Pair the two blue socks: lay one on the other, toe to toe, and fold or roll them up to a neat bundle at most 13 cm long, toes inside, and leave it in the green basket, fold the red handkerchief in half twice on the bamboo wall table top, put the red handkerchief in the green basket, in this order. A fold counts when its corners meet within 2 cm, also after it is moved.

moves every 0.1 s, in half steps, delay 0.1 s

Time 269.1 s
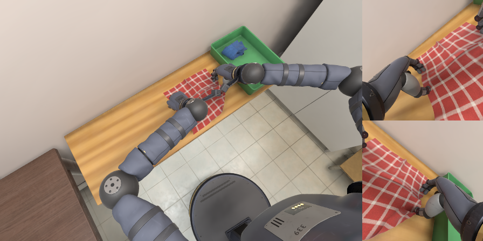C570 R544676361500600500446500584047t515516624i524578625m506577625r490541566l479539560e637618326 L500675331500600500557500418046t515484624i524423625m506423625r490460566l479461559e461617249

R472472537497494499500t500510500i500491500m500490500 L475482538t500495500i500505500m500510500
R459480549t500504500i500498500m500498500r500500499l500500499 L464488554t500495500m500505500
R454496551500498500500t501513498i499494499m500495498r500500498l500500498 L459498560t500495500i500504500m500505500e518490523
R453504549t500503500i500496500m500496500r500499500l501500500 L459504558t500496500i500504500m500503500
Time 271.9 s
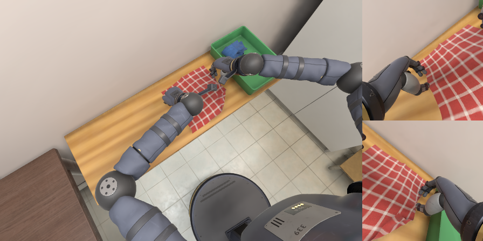C570 R540670364500600500443500582026t515527624i523567625m506567625r490541566l479539560e634616328 L496670333500600501557500418024t515473625i524434626m506434625r490460566l478461560e460614248

R495536489500502500500t500507498i500497499m500497499r500500499l500500499e493512499 L517534495498498501500
R497532493t500498500i500501500m500501500r500500501l500500501e495514498 L512534497i500499500
R498530494t500498501i500500501m500500501 L507532497500498500500
R499526498 L502526499
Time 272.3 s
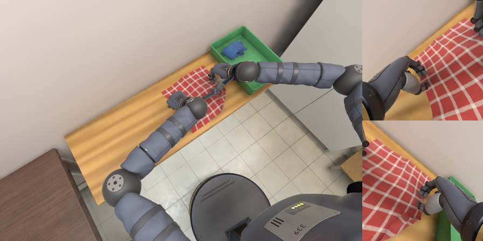C570 R539678362500600499444501583020t515530623i523565625m506565625r490540566l479539560e633618327 L500678332500600500558500419022t515472624i524435625m506435625r490460566l479461560e462618250

R500516500i501500500 L500514500
Rt500506499i500497499m500497499r500500498l500500498
Rt501509498i500496499m500496499r500500497 Lm500499500
Rt501506499i500497500m500497499r500500497l501500497 L498510501
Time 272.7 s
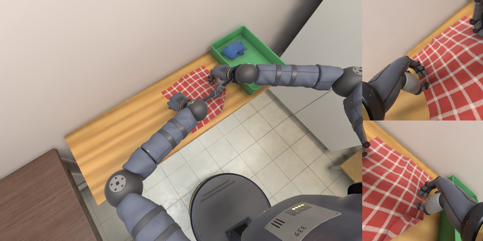C570 R539679362500600500444500583018t515530624i524563625m506564625r490540565l479539559e632620327 L500679332500600500559501419021t515471624i524435625m506435625r490460566l479461560e463620250

Ri500499500r500500497 Lt500499500i500501500m500501500
Rt501510497i499495499m500495498r500500497l500500498 Lt500495500i500504500m500504500
Rt502521492i498489497m499490496r500500497l500500498
Rt503528487i498485495m499486494r500500497l500500498 Li500505500m500504500
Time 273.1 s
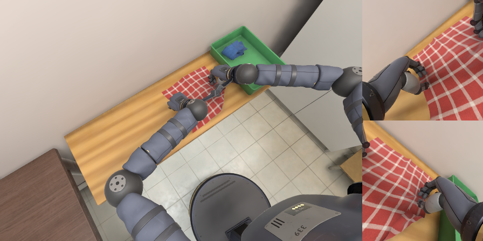C570 R539679362500600500444500583004t516540622i523559624m506559623r490540562l479539556e632620327 L500679332500600500559500419018t515471625i524437625m506437625r490460566l479461560e463620250

R500506500r500500497l501501498 Lt501495499i500502500m500502500
Rt502514493m500493497l501501498 Lt502484495i499506498m500506497r500500499l500500499
Rt502511495i498491497m500495499r500501498l500501498 Lt503471489i498512495m499512494r500500497l500500497
Rt501507497i498492498m500497500l500500498 Lt504471487i498514495m499513494
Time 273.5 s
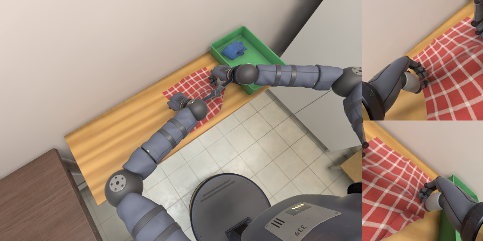C570 R539680362500600500444500583000t516550619i523555623m505551621r490540559l479540553e632620327 L500679332500600500559500419002t516460622i523443624m506443623r490460565l479461559e463620250

Rt501504499i499494499m500499500r499501498l500501498 L499506498t502481491i498510496m499509496r500500497l501500497
Rt500501500i500496499m500500501 Lt502482492m500508497r500500497
Rt500498501i500498499m501502501r499501499l500501499 Lt501485494i498510497m500506498r500500497l501499498
Rt499496502i500499500m501502501r500502499 Lt501488496i499508498m500505499r500500497l500500498
